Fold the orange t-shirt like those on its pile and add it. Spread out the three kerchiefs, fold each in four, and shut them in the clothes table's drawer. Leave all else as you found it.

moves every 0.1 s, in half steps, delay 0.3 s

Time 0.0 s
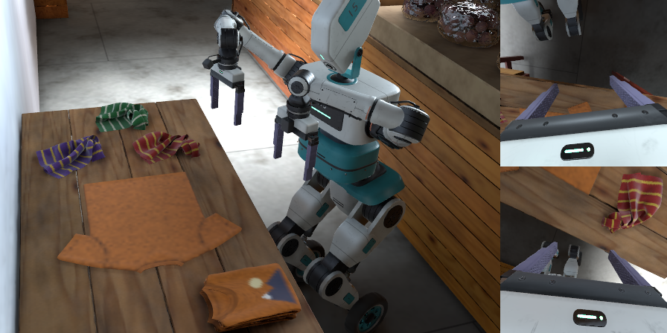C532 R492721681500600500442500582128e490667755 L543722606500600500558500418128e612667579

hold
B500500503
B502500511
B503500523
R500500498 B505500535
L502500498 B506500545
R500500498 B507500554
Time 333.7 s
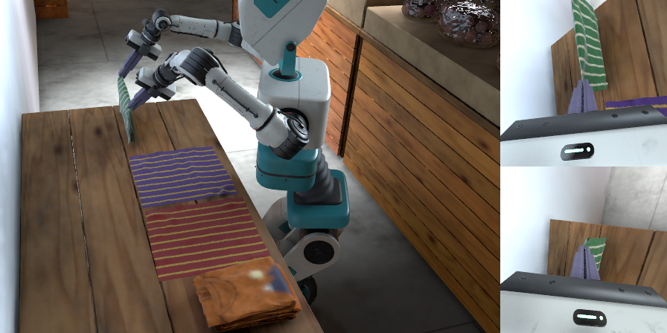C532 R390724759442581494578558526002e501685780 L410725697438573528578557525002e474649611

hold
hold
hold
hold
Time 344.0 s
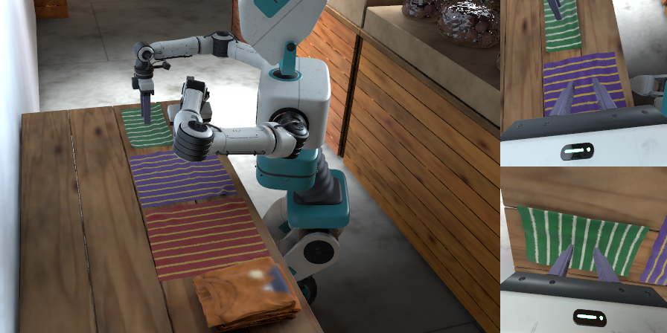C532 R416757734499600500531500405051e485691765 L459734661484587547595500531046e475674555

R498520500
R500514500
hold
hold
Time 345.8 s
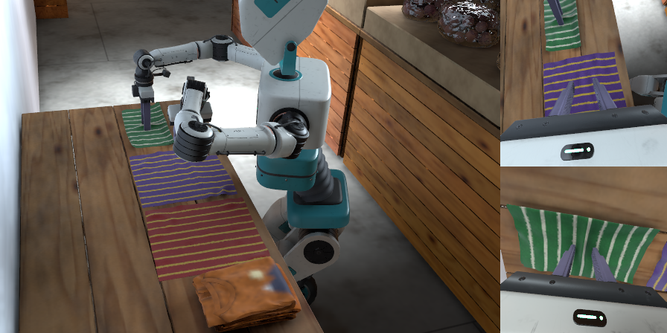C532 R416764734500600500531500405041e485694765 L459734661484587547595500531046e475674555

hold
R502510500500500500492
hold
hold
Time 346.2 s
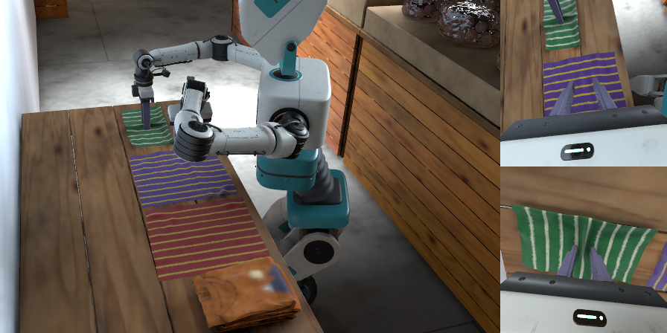C532 R416764734500600500531500405032e484694765 L459734661484587547595500531046e475674555

hold
R500510502500500498490
R500510502500500498490
hold
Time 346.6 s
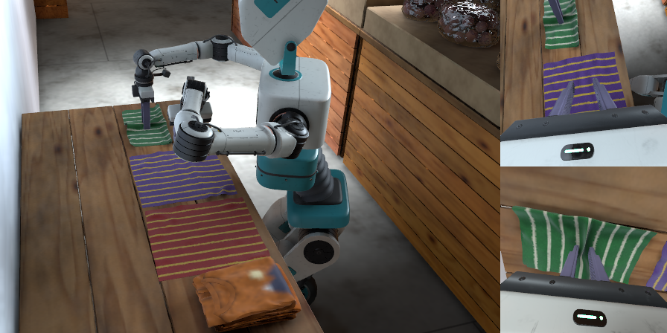C532 R416764734499600500531500405024e485694765 L459734661484587547595500531046e475674555

hold
R502510502500500500493
hold
hold
hold
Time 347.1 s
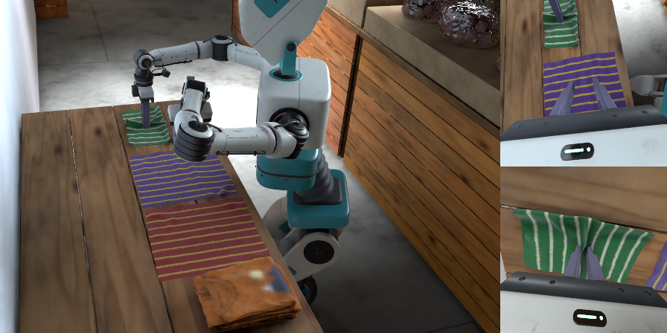C532 R416764734500600500531500405007e485694765 L459734661484587547595500531046e475674555

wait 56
R502490502502500498500
R502470500
R500454498500500500495
R500452500
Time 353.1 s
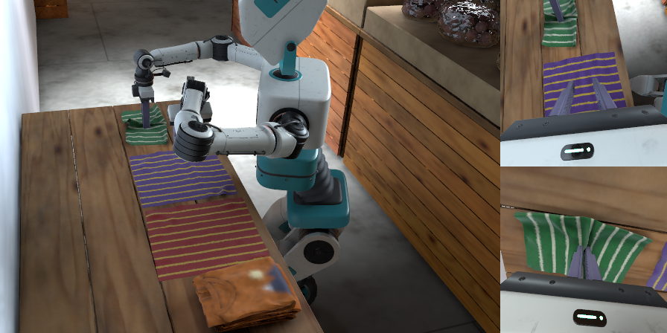C532 R416763734500600500531500405006e485693765 L459734661484587547595500531046e475674555

R500454502
R500454500500500498500
R500452500500498498500
R502468500
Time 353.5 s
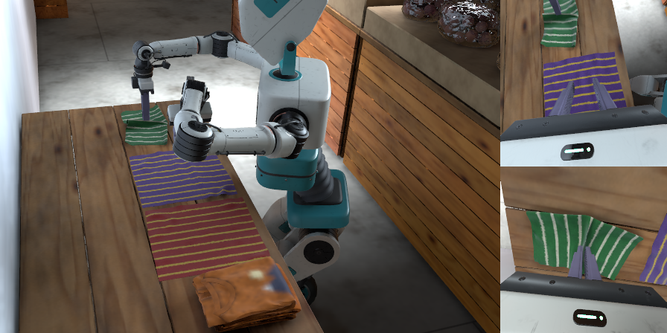C532 R416754734500600500531500405002e485690765 L459734661484587547595500531046e475674555

hold
hold
R500504500500500500514
R502508500500500500529
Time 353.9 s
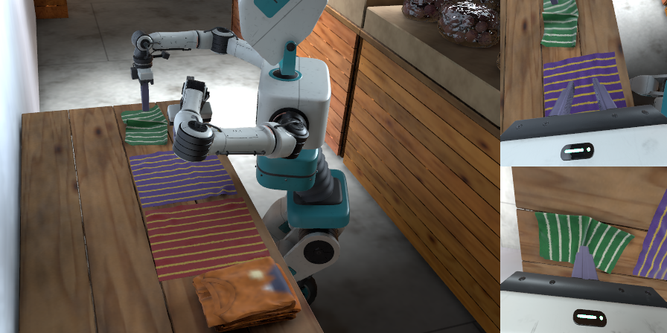C532 R416746734501600500532500405000e484686764 L459734661484587547595500531046e475674555

R502512502
R502516502500502502540
R502518500500502502524
R502520500500500500511
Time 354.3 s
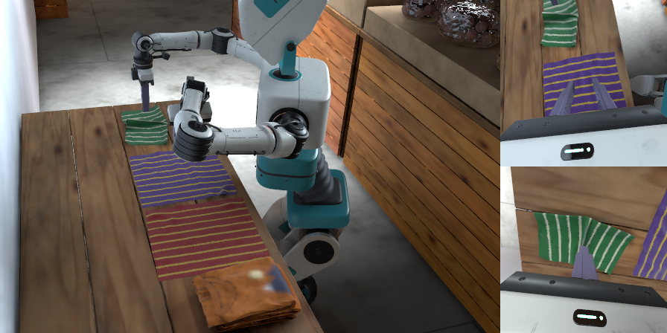C532 R417748734501600500532500405019e484687765 L459734661484587547595500531046e475674555

R502524500500500500500
R504528502500500500505
R504530502
R502532502
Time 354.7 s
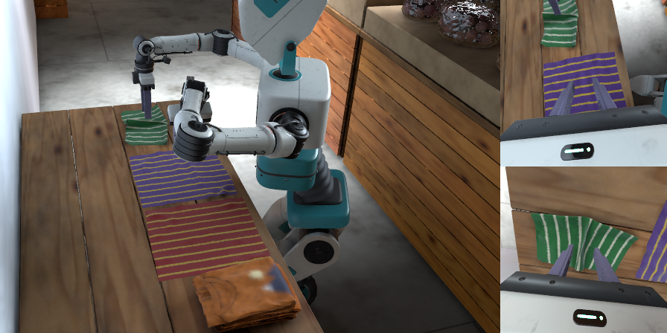C532 R417752734500600500532500405050e485689766 L459734661484587547595500531046e475674555

R502530502
R502526502
R500522500
R500520500
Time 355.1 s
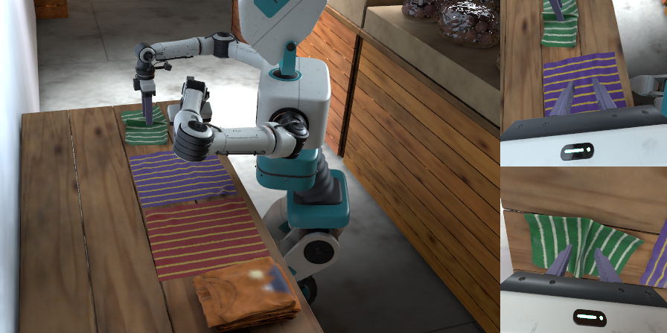C532 R418759735500600500532500405055e486692767 L459734661484587547595500531046e475674555

hold
hold
R500500498
hold
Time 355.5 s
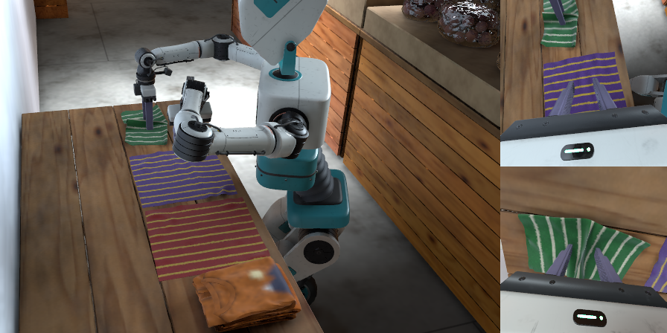C532 R418763735500600500532500405055e486694767 L459734661484587547595500531046e475674555

hold
R500504500
R500508500
R500510500
R500510500
R500512500
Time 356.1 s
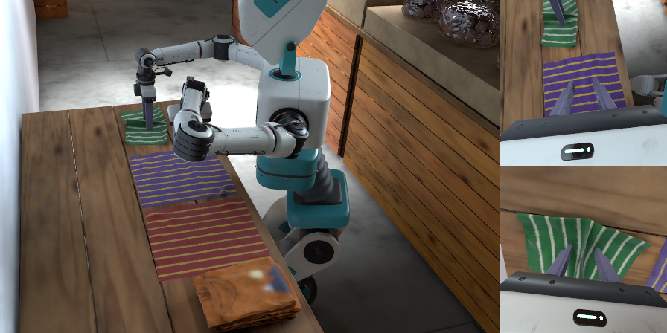C532 R418763735500600500532500405055e486694767 L459734661484587547595500531046e475674555

R500512500500500500492
hold
hold
hold
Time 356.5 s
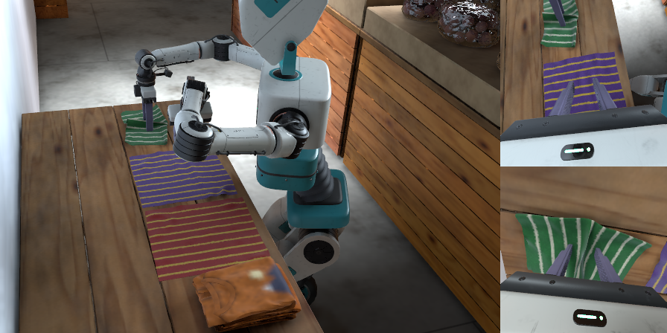C532 R418764735500600500532500405055e486694767 L459734661484587547595501531046e475674555

R500510502500500498493
hold
R502512502500502500493
hold
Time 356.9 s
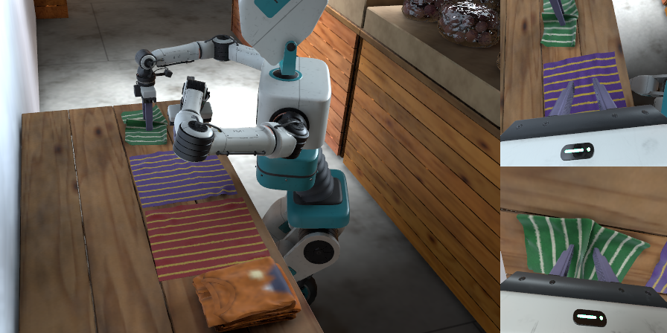C532 R418764735500600500532500405041e486694767 L459734661484587547595500531046e475674555

R502512502500500498493
hold
R502512502500500500492
R502512502500500500500
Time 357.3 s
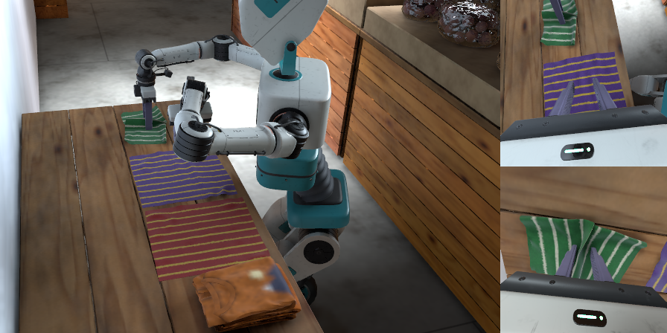C532 R418764735500600500531500405028e486694767 L459734661484587547595500531046e475674555

R502512502500500498493
hold
R502512502502500498494
hold
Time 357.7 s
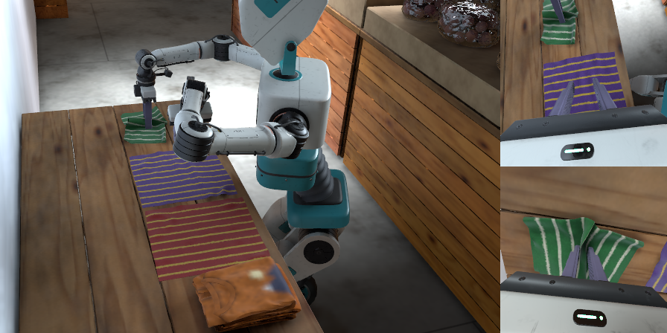C532 R418764735500600500531500405014e486694767 L459734661484587547595500531046e475674555

R502514500500500500495
hold
hold
hold
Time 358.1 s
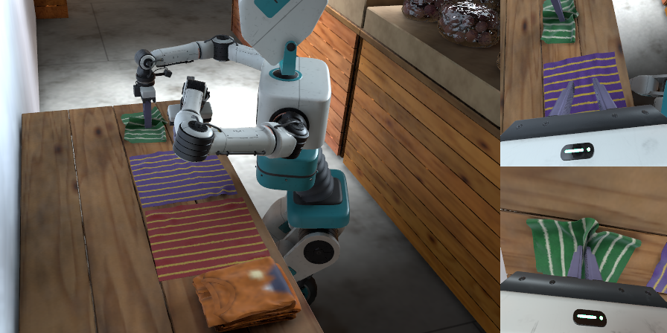C532 R417764735500600500531500405002e486694767 L459734661484587547595500531046e475674555

hold
hold
R502512502
hold
hold
hold
R502514502
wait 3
R502498502
R502482502500500498500
R502470500
R500466498
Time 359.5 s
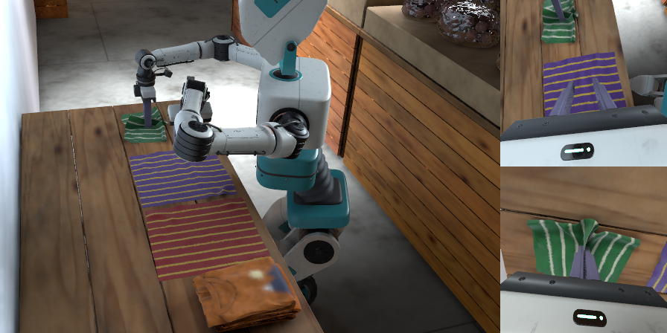C532 R418763735500600500531500405002e486694767 L459734661484587547595500531046e475674554

R500468500
R500468500
R500468500500500498500
R500466500
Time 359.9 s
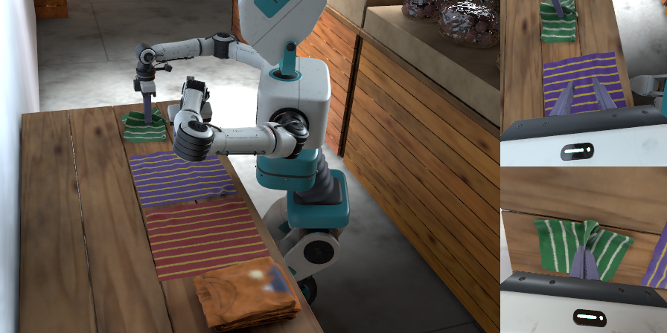C532 R418757735500600500531500405002e486691767 L459734661484587547595500531046e475674555

R500466500
R500464500500498500500
R500464500500496500500
R500462500
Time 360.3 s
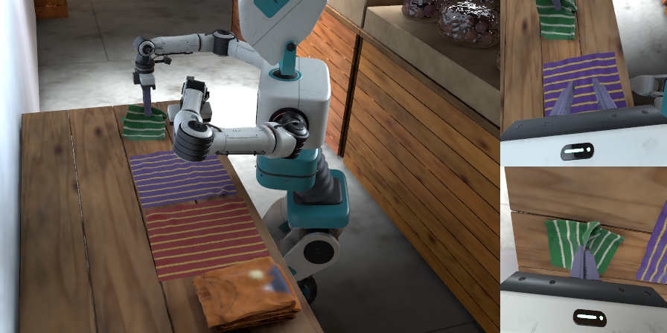C532 R418750735501600500531500405002e485689766 L459734661484587547595500531046e475674555

R500460502500498500500
R500460502500496500500
R500458502
R502458502500498500500
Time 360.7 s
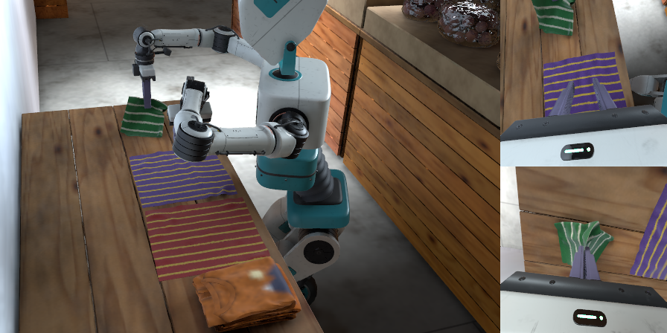C532 R418742735501600500533500406002e485685766 L459734661484587547595500531046e475674555

R502456502500496500500
R500460502
R500474500
hold
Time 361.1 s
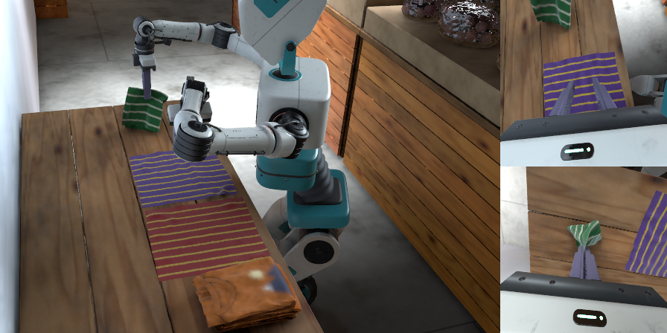C532 R418733735501600500535500406002e485682765 L459734661484587547595500531046e475674555

hold
hold
hold
hold
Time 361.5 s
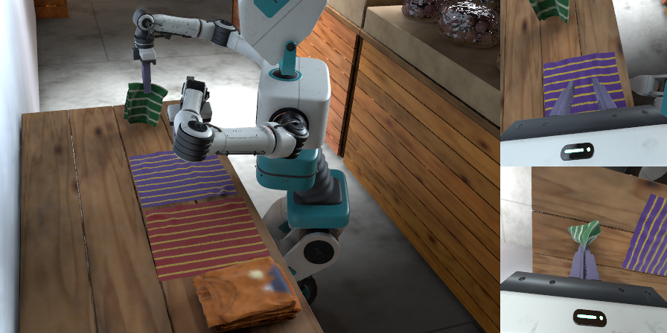C532 R418728735501600500536499407002e485679764 L459734661484587547595500531046e475674555

hold
hold
hold
hold
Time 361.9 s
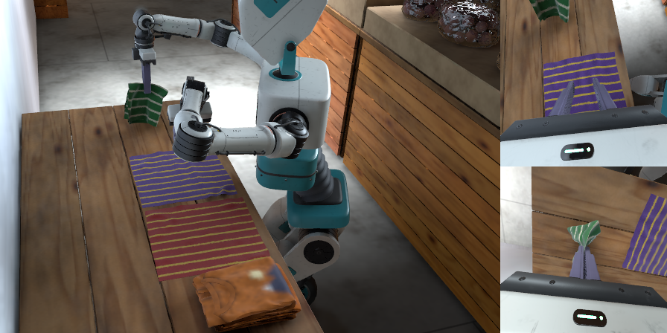C532 R418728735501600500536500407002e485679764 L459734661484587547595500531046e475674555

hold
hold
hold
hold
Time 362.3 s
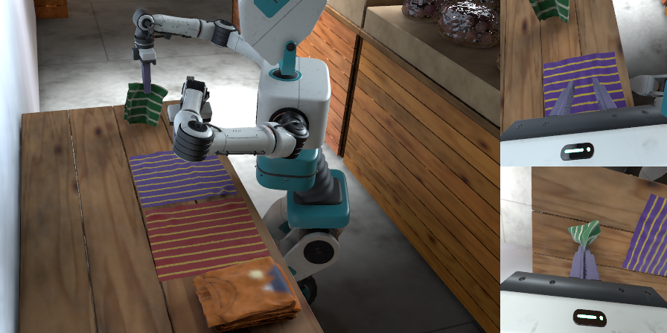C532 R418728735501600500536500407002e485679764 L459734661484587547595500531046e475674555

hold
hold
hold
hold
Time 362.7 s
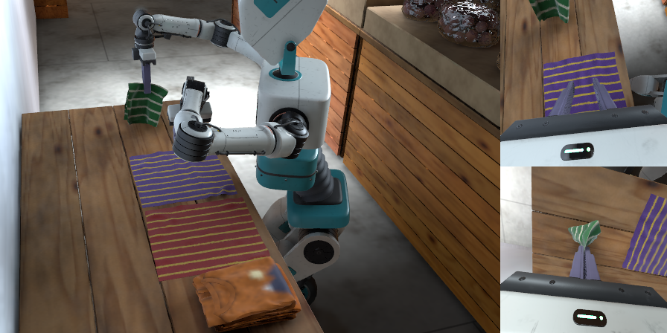C532 R418728735501600500536500407002e485679764 L459734661484587547595500531046e475674555

hold
R504494506500486502500
R509490509500472506500
R511488511500466506500
R511490511500466506500
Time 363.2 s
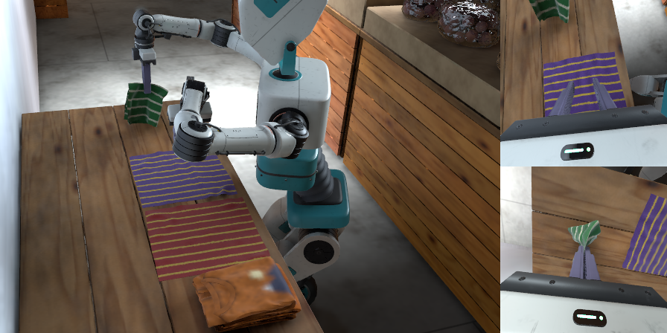C532 R418728736500600500540500408002e485679765 L459734661484587547595500531046e475674555

R511490511500468506500
R511492511500468506500
R511492511498468506500
R511494511498468506500
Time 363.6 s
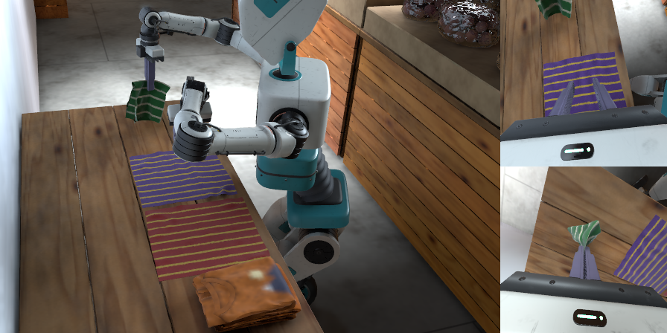C532 R421726738495600500561503421002e490679769 L459734661484587547595500531046e475674554

R513494511500468506500
R515496511500468506500
R515496511500468506500
R513498511500468506500
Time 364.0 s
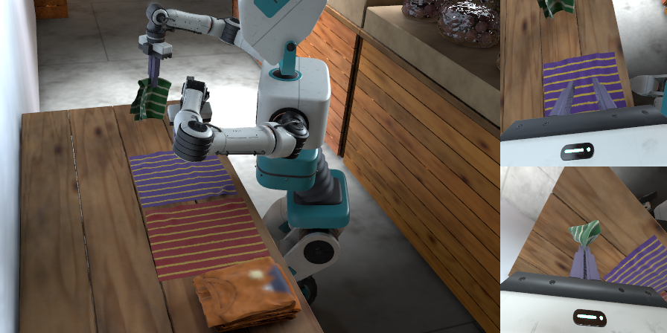C532 R423724741490599498579507439002e494680774 L459734661484587547595500531046e475674554

R513500511503468508500
R515500513505468510500
R517500513505470512500
R515500513505470512500
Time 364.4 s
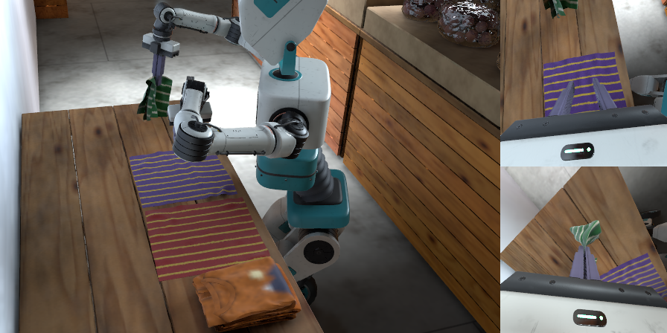C532 R426724743485599496591512460002e499681779 L459734661484587547595500531046e475674554

R515502515505468510500
R517502515505468510500e540504523
R517502513505470510500
R517502513503470512500
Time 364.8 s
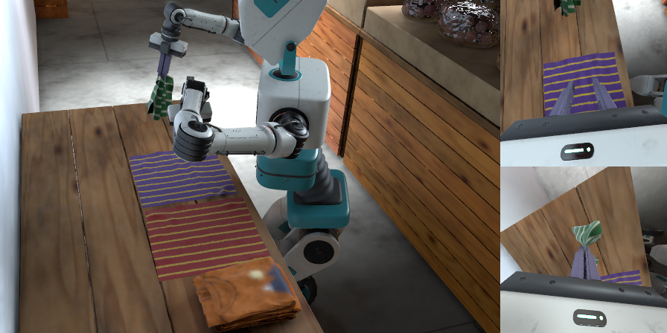C532 R430724746478597495596521483002e507683784 L459734661484587547595500531046e475674554

R517504513503470512500
R519504513505470512500
R517504513505468510500
R515504513505470510500
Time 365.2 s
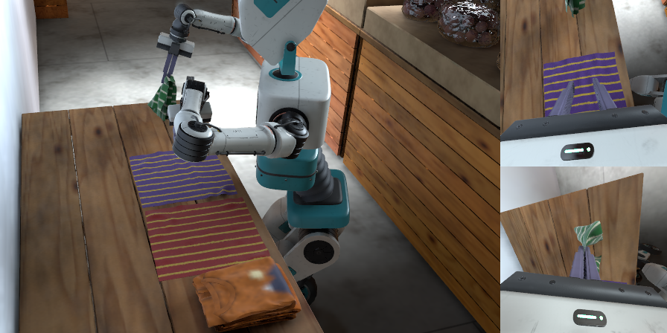C532 R434724749470595492595530506002e516685789 L459734661484587547595500531046e475674554

R515508511503478510500
R517512509501488510500
R517520507497494510500
R516528505497498510500
